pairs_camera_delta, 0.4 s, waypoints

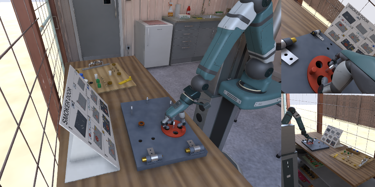R 150 160 792, 1 89 46, -97 12 -22, 25, tips 17 19 106, 17 75 108, 6 44 73. Base. Camera 581, 1 -85 -53

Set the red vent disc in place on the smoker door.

position x=+0 y=-29 z=-19 thumb thumb_x=+0 thumb_y=+0 thumb_z=+0 index index_x=+0 index_y=+0 index_z=+0 middle middle_x=+0 middle_y=+0 middle_z=+0 | base forward=+0 left=+0 turn_left=+0.0
